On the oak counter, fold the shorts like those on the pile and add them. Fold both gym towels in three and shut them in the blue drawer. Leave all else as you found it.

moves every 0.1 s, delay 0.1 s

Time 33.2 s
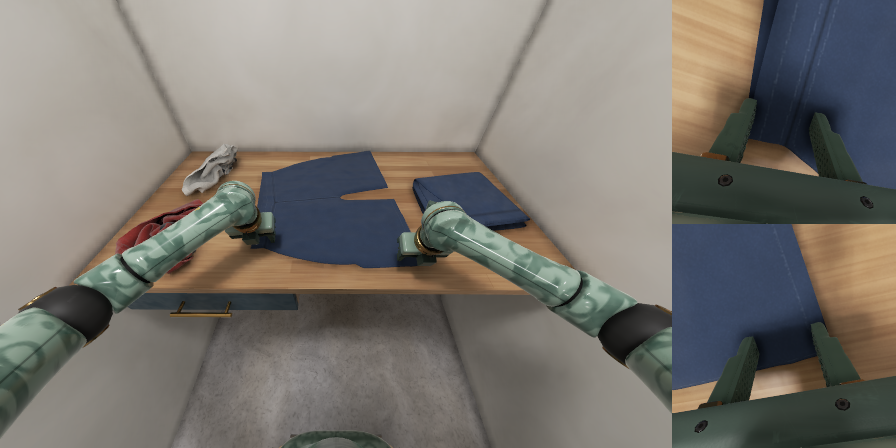C545 R554627344500594534600500500050e609581279 L448626361496594534599501511050e405581286 E500546

hold
R500501500
R500502500
R500503500 L500502499
R500503500
hold
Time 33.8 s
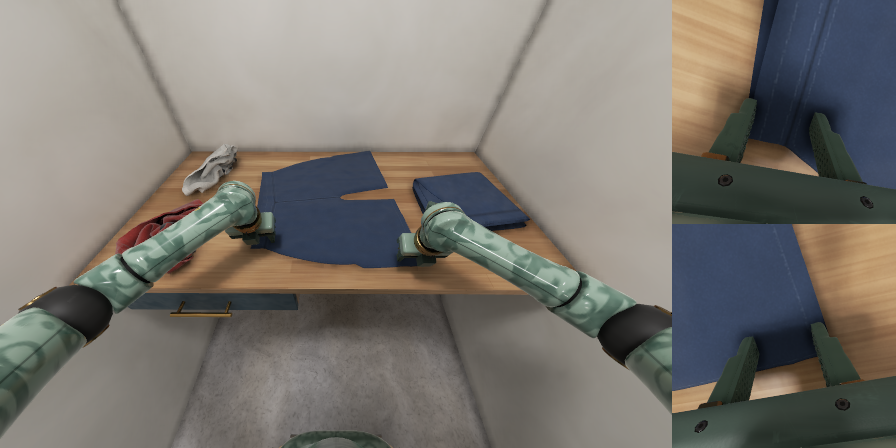C545 R554628344500594534600500500050e609581279 L448626361496594534599500511050e405581286 E500546

L500503500
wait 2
R498503500500499501497 L501503500500499500497
R496503500 L504503500
R494503499500500500497 L506502500499500499497
R492503499 L507503501
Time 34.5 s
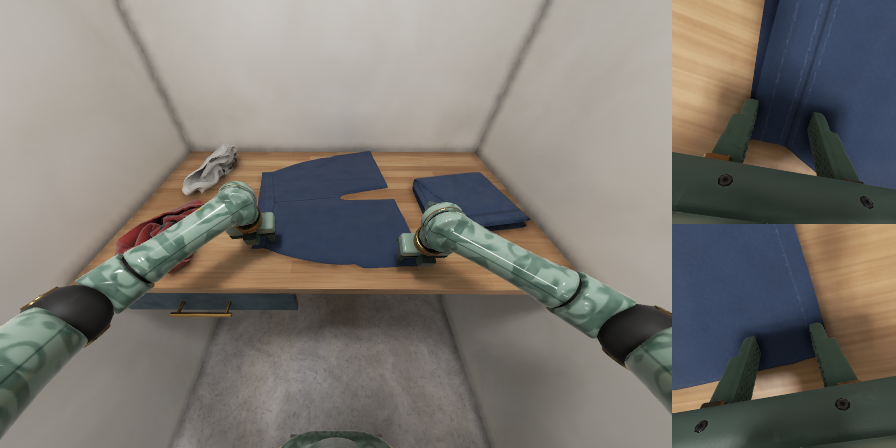C545 R553628344500594535600500501047e608582279 L449626361495594535599501512047e406581286 E500546

R491503500499500501497 L507503501500500499497
R492503500 L508502501
R493502500500500501497 L508502501500500499497
R492502500 L508503501
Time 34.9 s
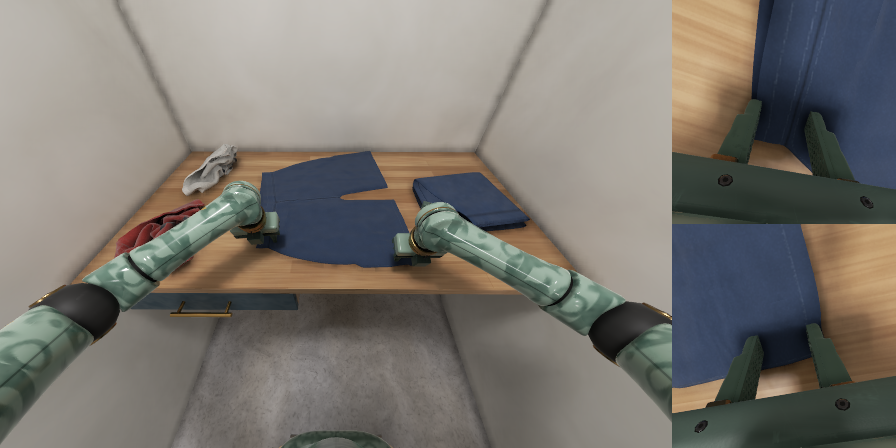C545 R551628344500594535600500500041e606582280 L451626361495594534599501512041e407582287 E500546

R493503500500500501497 L506502500500500499497
L504502500
R498502499499500500497 L502503500499500500497
hold
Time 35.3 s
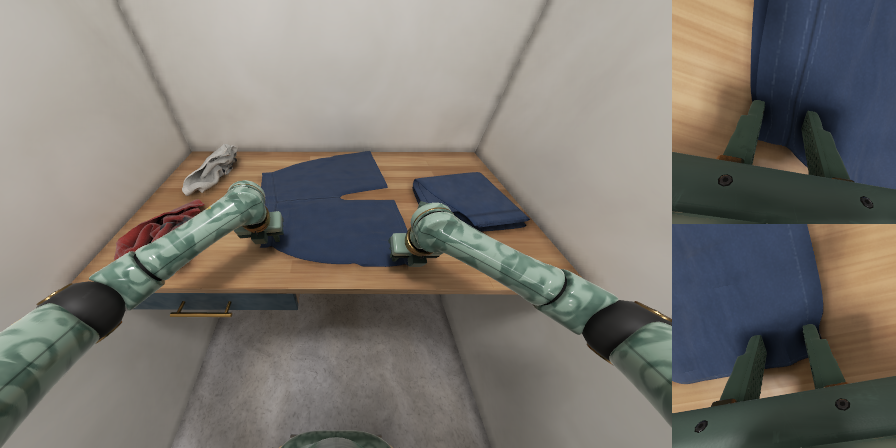C545 R549628344500594535600500500033e605583281 L453626362495594534599500512033e409582288 E500546

R499502500500500501497 L501502500500500499497
hold
R500503500500500500497 L501503499500500499497
hold
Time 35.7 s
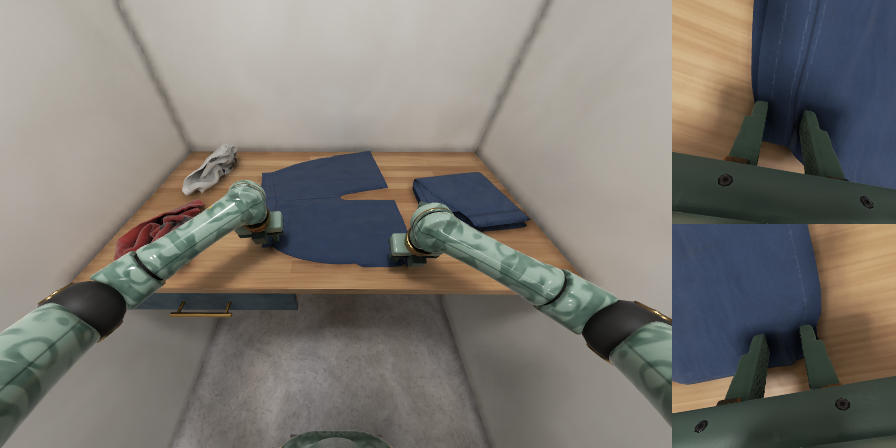C545 R548628344500594535600500500030e605583281 L453626362495594534599500512030e409582288 E500546

R499502500499500500497 L501503500499500500497
hold
R500502500500500501497 L501502500500500499497
L500502499500500499500
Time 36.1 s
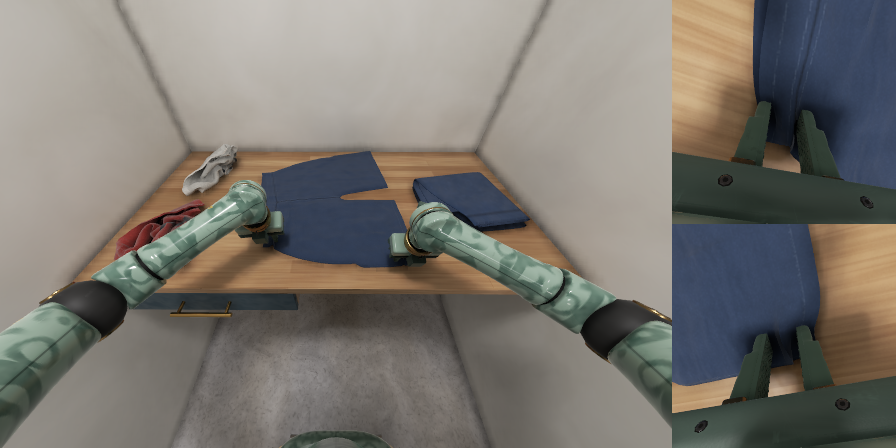C545 R548628344500594534600500500022e605583281 L453626362495594534599501512023e409582288 E500546

R500502500500500500497 L500503499500500499497
hold
R499502500500499500497 L501503500499500500497
hold
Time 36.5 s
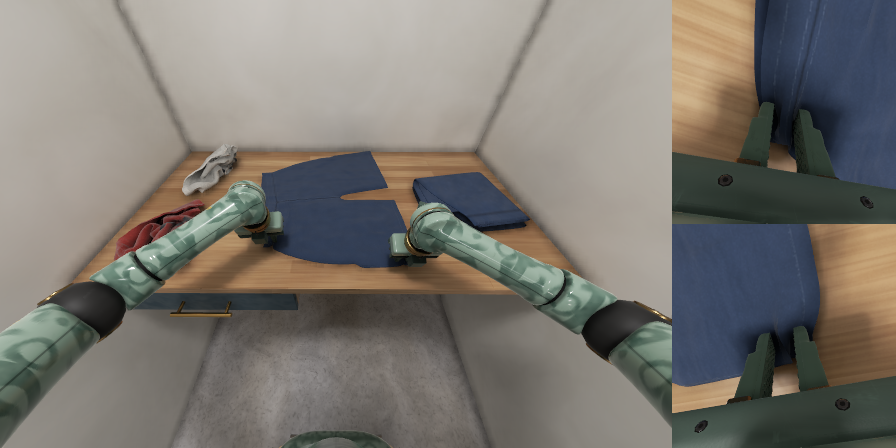C545 R548628344500594535600500500017e605583281 L453626362496594535599500512018e409582288 E500546

R500502500499500500497 L501502500500500499497
L500502499500500499500
R500502500500500500497 L500503499500500500497
hold
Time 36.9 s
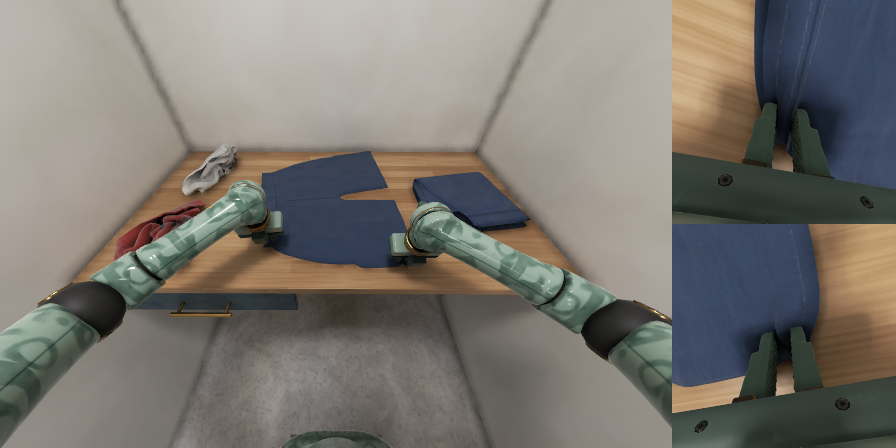C545 R548628344500594534600500500012e605583281 L453626362496594534599500512013e409582287 E500546

R500502500500500501497
hold
R500502500500500500497
L500503500499500499494
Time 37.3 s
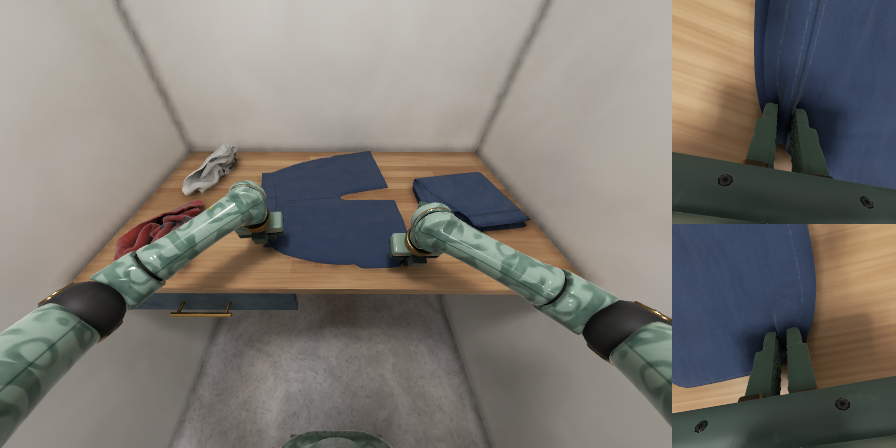C545 R548628344499594535600501500008e605583281 L453626362495594535599501512013e409582287 E500546

hold
hold
R500502500499500500497
L500503499500500500496
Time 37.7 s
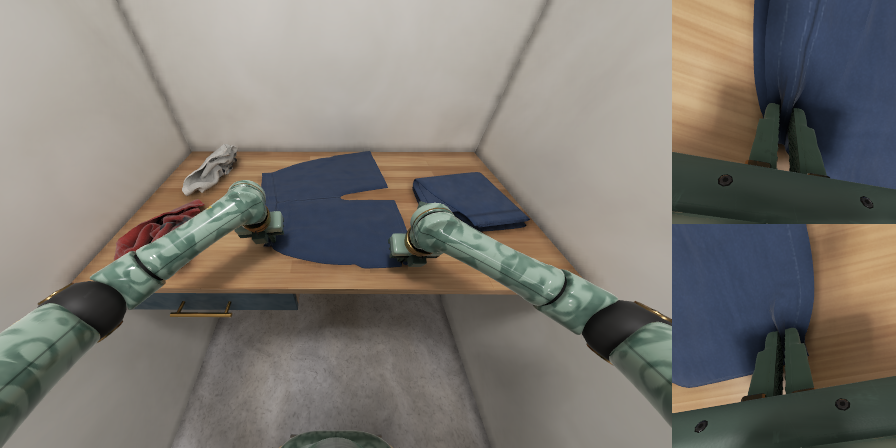C545 R548628344499594535600500500005e605583281 L454626362496594534599500512010e409582288 E500546

hold
hold
hold
R500495497 L500495497499500500500
